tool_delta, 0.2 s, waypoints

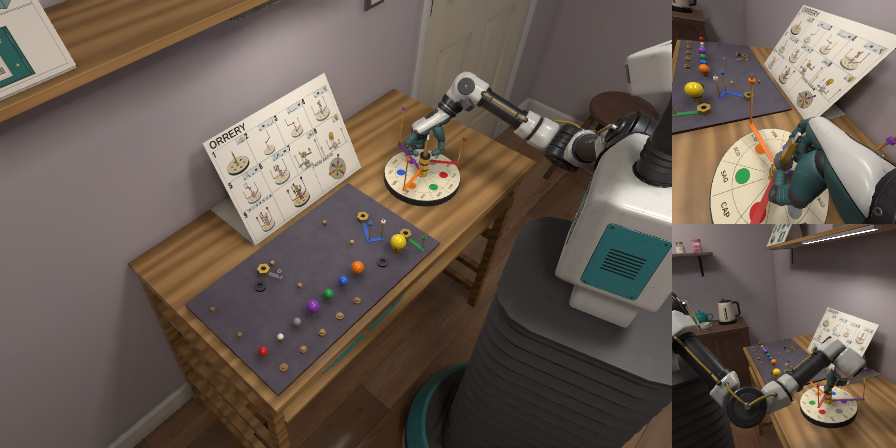R 255 1014 1161, 1 93 -38, -100 0 -3, 21, tips 17 22 107, 17 72 108, 6 44 72, -10 41 63, -21 38 57. Base. Camera 1902, 0 75 67, 100 0 0

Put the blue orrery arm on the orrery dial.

R507500485500500500499t500500500i500501500m500500501r500499502l500500501 B500500500
